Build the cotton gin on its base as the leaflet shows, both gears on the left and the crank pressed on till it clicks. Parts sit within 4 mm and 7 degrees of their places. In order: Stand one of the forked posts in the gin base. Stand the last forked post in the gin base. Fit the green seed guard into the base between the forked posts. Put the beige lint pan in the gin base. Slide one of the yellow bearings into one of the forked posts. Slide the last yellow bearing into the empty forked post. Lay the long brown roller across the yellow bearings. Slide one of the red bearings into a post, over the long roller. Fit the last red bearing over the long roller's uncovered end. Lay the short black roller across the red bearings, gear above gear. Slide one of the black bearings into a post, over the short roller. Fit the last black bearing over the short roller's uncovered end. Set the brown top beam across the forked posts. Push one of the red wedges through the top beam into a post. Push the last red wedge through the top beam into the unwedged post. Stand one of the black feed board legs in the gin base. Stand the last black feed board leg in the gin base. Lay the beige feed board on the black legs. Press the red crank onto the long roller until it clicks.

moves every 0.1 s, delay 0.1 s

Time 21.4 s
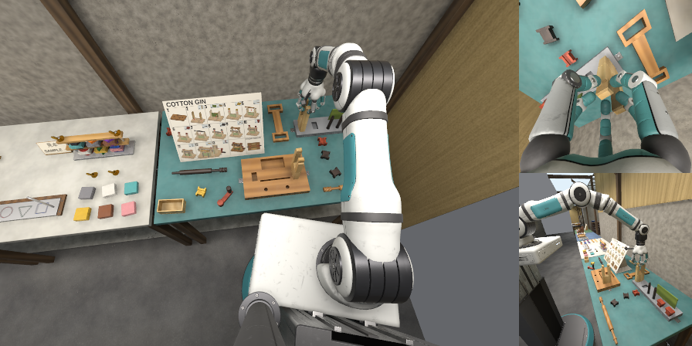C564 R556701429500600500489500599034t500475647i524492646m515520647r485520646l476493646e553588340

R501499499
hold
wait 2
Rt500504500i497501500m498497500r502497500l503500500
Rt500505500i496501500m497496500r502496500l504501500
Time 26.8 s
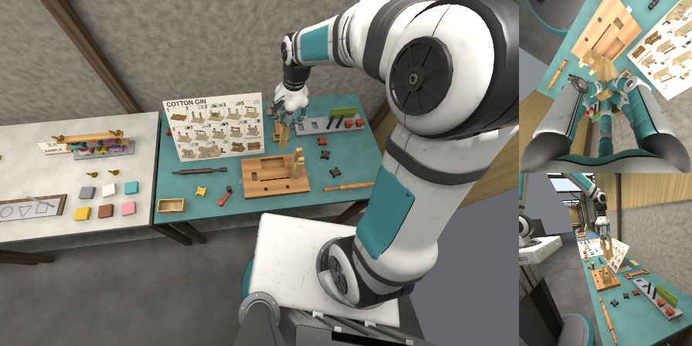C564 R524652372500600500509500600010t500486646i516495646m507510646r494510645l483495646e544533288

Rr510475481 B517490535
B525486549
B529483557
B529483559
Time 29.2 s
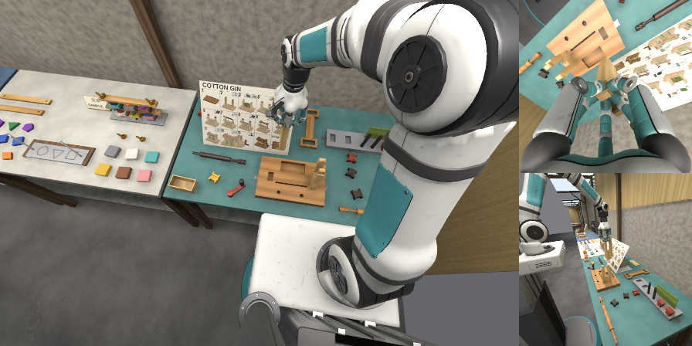C564 R524653372500600500509500600010t500486646i516495646m507510646r493510645l483495646e544534289

R501518498e500520500
R501517498e500520500
R501517499e500520500
R501518499e500520500
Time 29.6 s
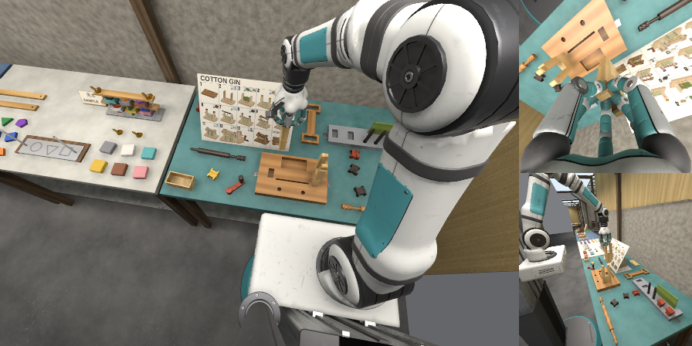C564 R524654372500600500509500600010t500486646i516495646m507510646r493510645l483495646e544535289

R501519499e500520500
R501518498t501527481m492471479r506476484l536506472e500520500
R501518498e500520500
R501515499e500519498
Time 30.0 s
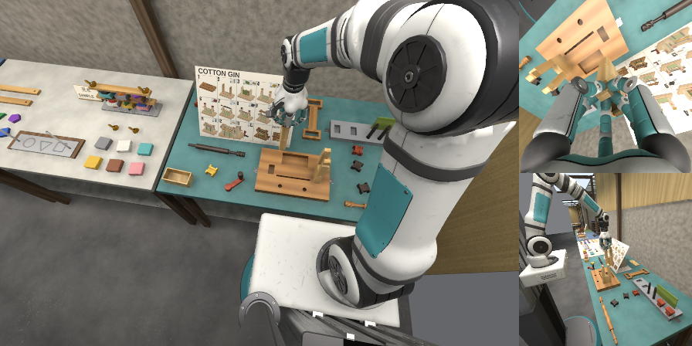C564 R524653372500600500509500600010t500486646i516495646m507510646r493510645l483495646e544534289

R501509499e501516497
hold
hold
hold
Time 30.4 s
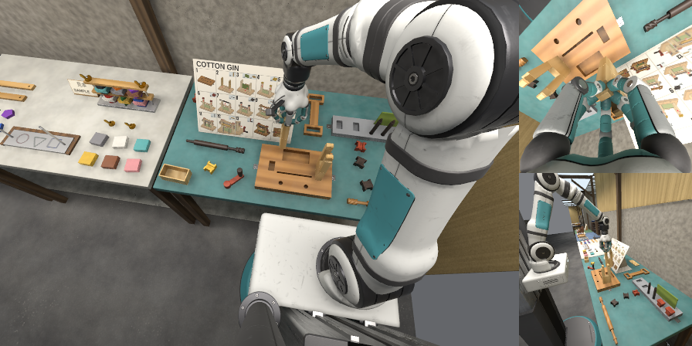C564 R524652372500600500509500600010t500486646i516495646m507510646r493510645l483495646e544533288

hold
hold
R497499492500501500500
R492500484t501527480i465508473m493471479r505476485
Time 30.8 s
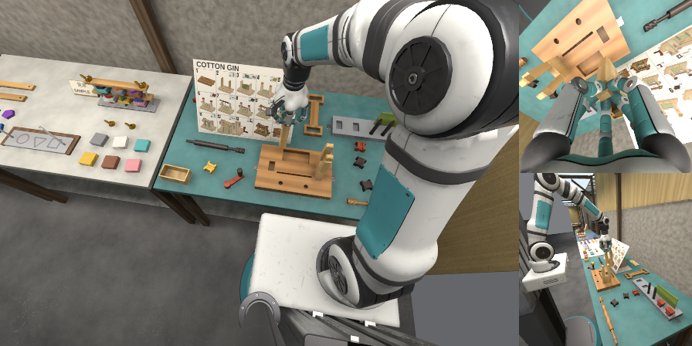C564 R524652372500600500509500600010t500486646i516495646m507510646r493510645l483495646e544533288

R486501472500502500500
R481503464500503500500
R482507465500504500500
R486509472500503500500
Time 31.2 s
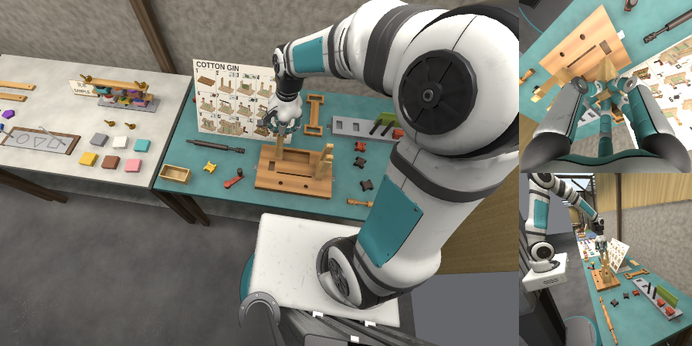C564 R517653361500600500513500599010t500486646i516495646m507510646r493510645l483495646e543531281

R492509483
R497507492
R499504496
hold
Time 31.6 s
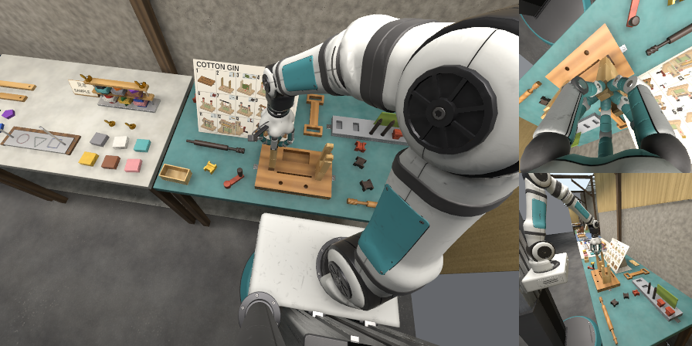C564 R513657353500600500515500599010t500486646i516495646m507510646r493510645l483495646e542530279

Rt501527480i465507473m494471480r504476486l536506471
R501499499
R501500499500501500500
hold
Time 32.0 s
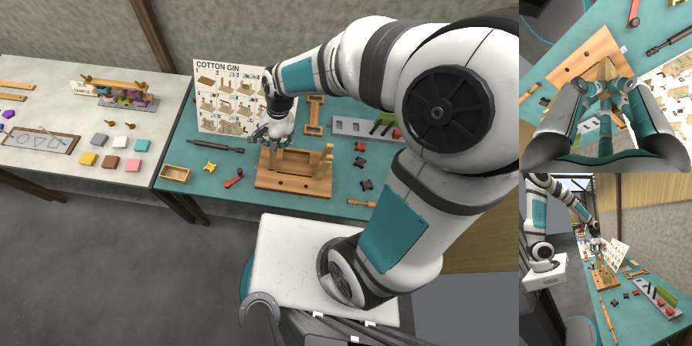C564 R513657353500600500515500599010t500486646i516495646m507510646r493510645l483495646e542530279

hold
hold
R500503499
R499507499
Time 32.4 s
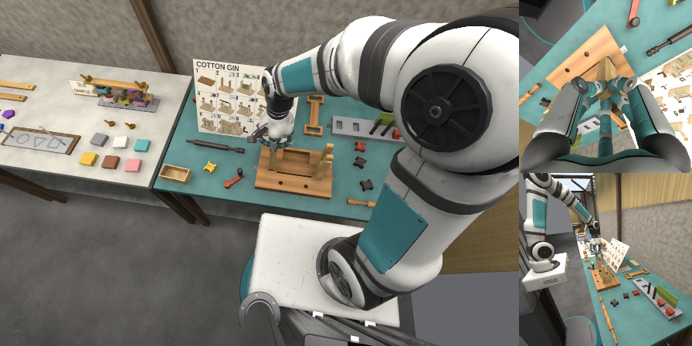C564 R513658353500600500516500599010t500486646i516495646m507510646r493510645l483495646e542531279

R500508499500501500500
R501507499
R501510499
R501512499
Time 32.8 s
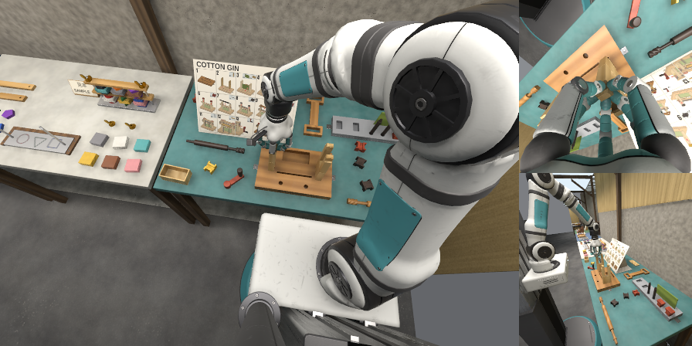C564 R512662353500600500517500599010t500486646i516495646m507510646r493510645l483495646e541531282

R501510499
R501506499t501527480i465507474m495471480r503477486
R501502498
hold
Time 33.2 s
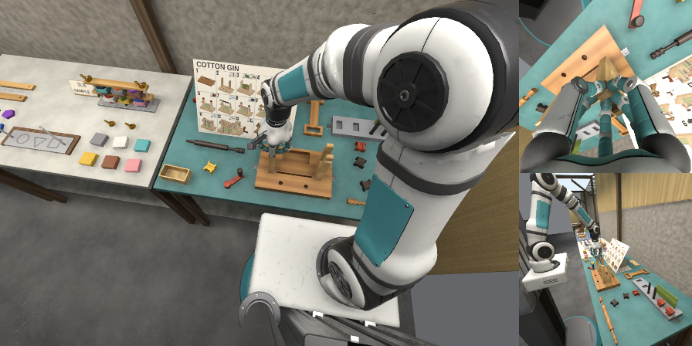C564 R512667352500600499517500599010t500486646i516495646m507510646r493510645l483495646e540533285

Rt501527480i465507473
Rt501527479
R501499500t501523484i471507480m496475485r501482490l530505480
Rt501516490i483502491m502482491r497487495l518502491
R501499499t501486505i522489507m517510505r482514507l480490507
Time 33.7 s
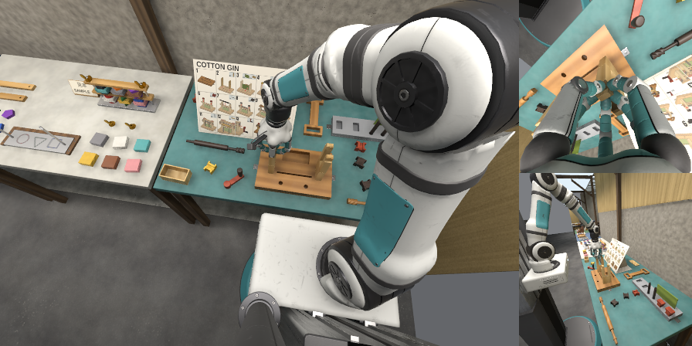C564 R512667353500600500517500599010t500486646i516495646m508510646r493510645l483495646e540533285

Rt500446507i572475500m535543507r466542507l432477501
Rt500432502i587472488m538555502r460557502l411472487
Rt500448498i570480481m526545499r470549496
Rt500472493m514526495
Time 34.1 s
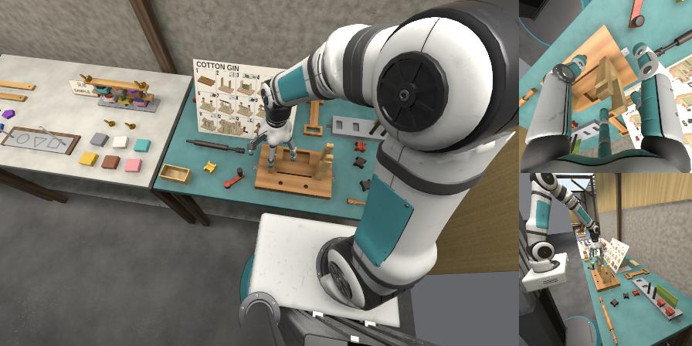C564 R512667353500600500517500599117t500430653i585471648m540550653r460552653l415472648e540533285

Rt500486496m510517495r491514495l486496490
Rt500490497i511497491r496506497l491497492
Rt500495498
Rt500498499i506498495
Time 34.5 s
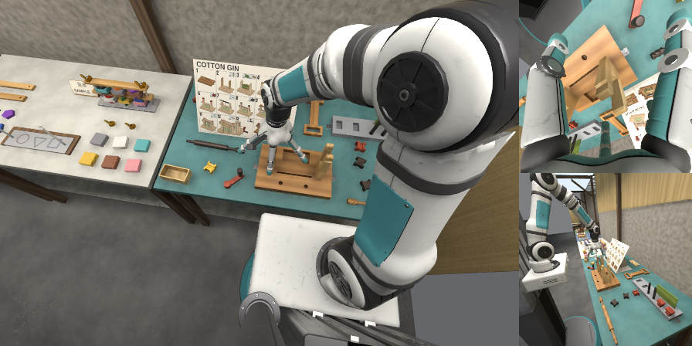C564 R512667353500600500517500599158t500409647i609465633m552572648r447572647l391465632e540533285

Rt500500499l498499498
Rt500501500
hold
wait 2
R500488499t500502500m499499499r501499500
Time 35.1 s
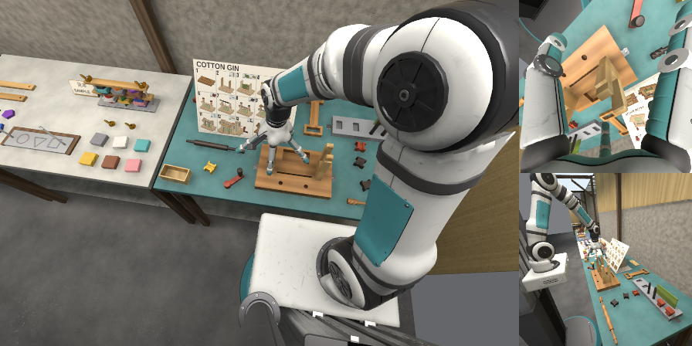C564 R512667353500600500517500599158t500410646i613463629m553573647r447573646l388464629e540533285

R502475499t500505500m497496499r503496500
R508466501t500508500m496494499r505493500
R517464506t500510500m495492500r506492500
R535473514t500510500m494492500r506491500
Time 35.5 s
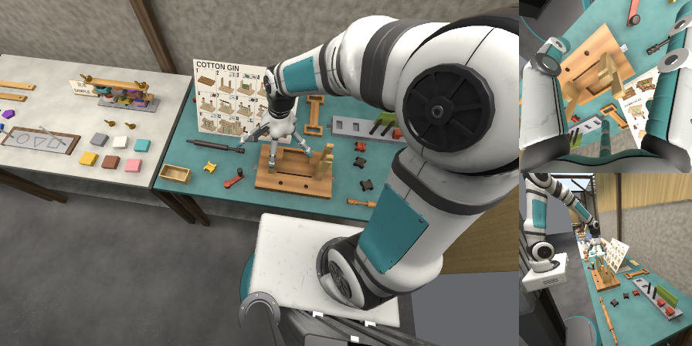C564 R514658353500600500517500599154t500415647i613463629m550569647r450568647l388463629e543530279

R552485521t500508500m494491500r506491500
R560495525t500506500m493491500r507491500
R562501525t500505500m493491500r507491500
R562504525t500506500m493491500r507491500
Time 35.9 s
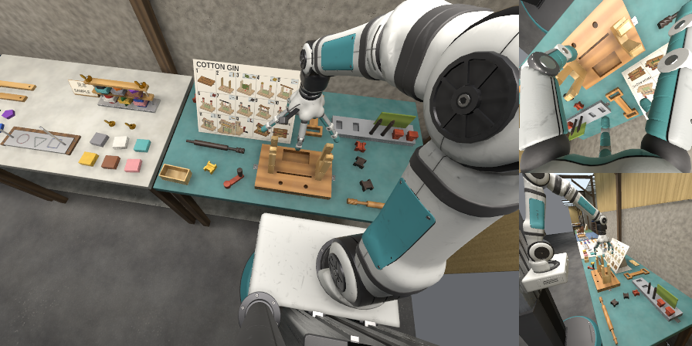C564 R533650362499600500517500599129t500426647i613463629m542558647r458558647l388463629e548530279

R562506525t500507500m493491500r507491500
R562509524501499499500t500508500m493490500r507491500
R562510524t500508500m493490500r507490500
R562511525t500508500m493490500r507490500
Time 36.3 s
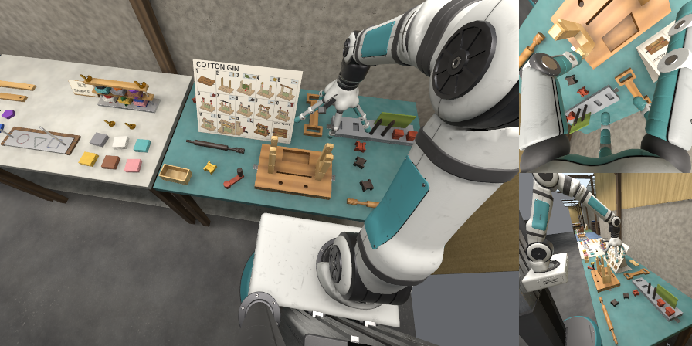C564 R564653374499600500516500599102t500435647i613463629m533546647r467546647l388463629e554533288

R561512525t500508500m493490500r507490500
R561513524t500508500m493490500r507490500
R561513524t500509500m493490500r507490500
R561514524t500510500m493490500r507490500
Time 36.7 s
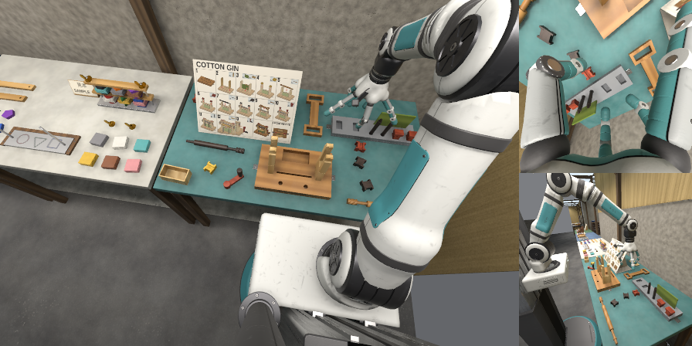C564 R591658385499600500516500599077t500445647i613463629m525535647r475534647l388463629e564540301

R560515524t500511500m493490500r507490500
R559516524t500511500m493490500r507490500
R559517525t500511500m497496500r504495500
R559518525t500511500m497496500r504495500
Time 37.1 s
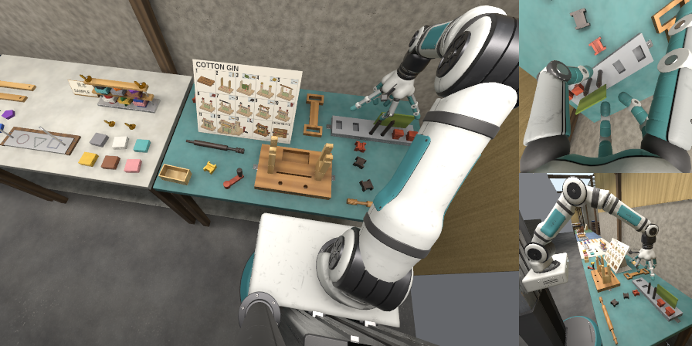C564 R617665396499600500516500599050t500459647i613463629m517523647r483523647l388463629e577553313

R558519523t500511500m497497500
R552519521t500512500
R543518518t500504498m497496498r503496498
R529514512501499499500t500511495i497501502m493490495r506491495l503501503
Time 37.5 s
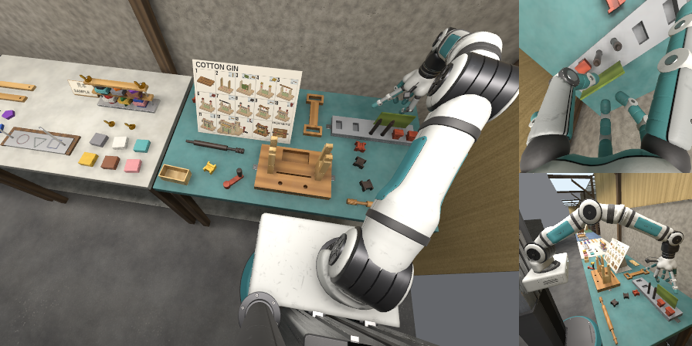C564 R641673406499600500516501599035t500472647i613463629m514520647r486520647l388463629e590574323

R515510506t500502500i499500500m500499500r500501500l499500500
R506505502t500505499i499500500m499497499r502498499l501500501
R501502501t500509496i496501503m496494496r504494496l505502504
Rt500499501i502499499m502503501r498503501l499500499
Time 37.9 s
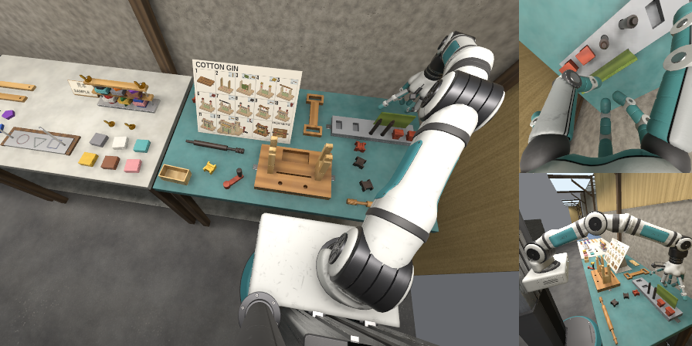C564 R648677409500600500515500599025t500478645i611464630m512516645r489516645l388464630e595585326

Ri502500499
Ri503499498
hold
Rr499501501
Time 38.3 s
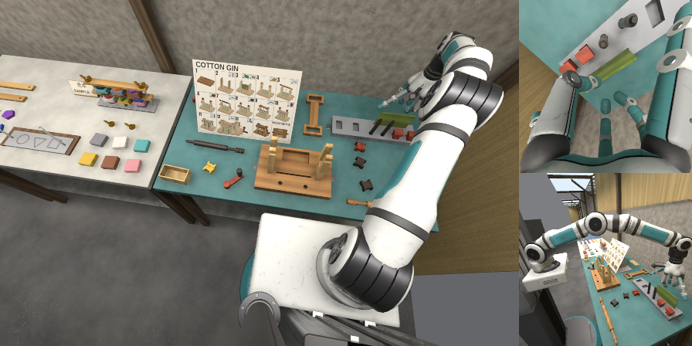C564 R648677409500600500515500599030t500476646i612464630m513518646r487519646l387464629e595585326

Rm501501501
hold
R499499498
hold
R499499499
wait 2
R499509499
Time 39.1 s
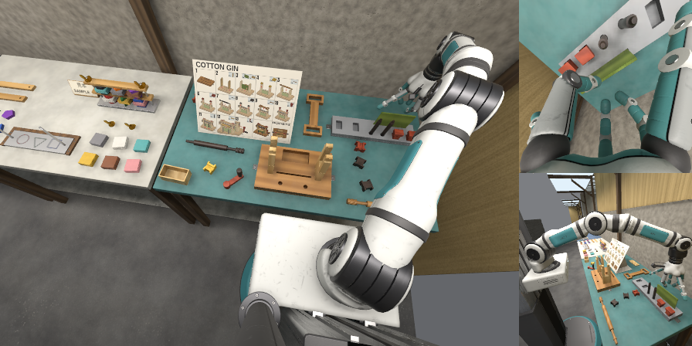C564 R647677409500600500515500599032t500476646i613463629m514519647r486519647l387464629e595585326

R499520499
R499527500
R500527500
R500521499
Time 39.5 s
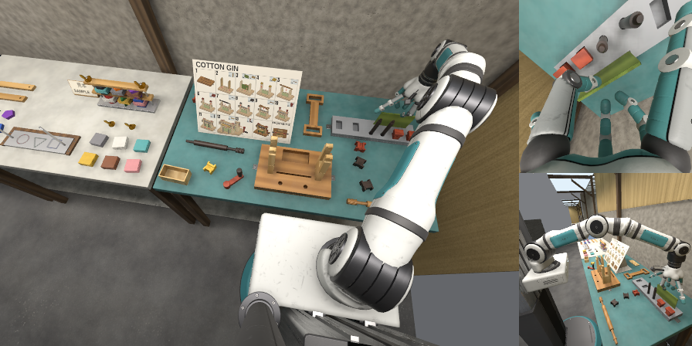C564 R647685409500600500515500599032t500476646i613463629m514519647r486519647l387464629e596589327

R500512498
R499504498
hold
hold
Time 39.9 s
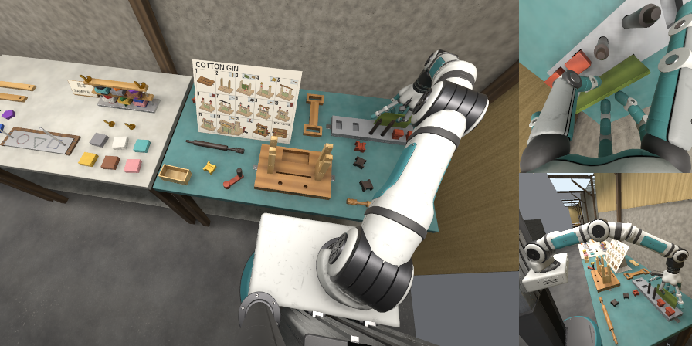C564 R647692409500600500515500599032t500476646i613463629m514519647r486519647l387464629e596593328

hold
Rt500503500m498497500r502497500
Rt500504500m497496500r503496500
Rm497496500r503496500
Rt500504501m496495500r503495500
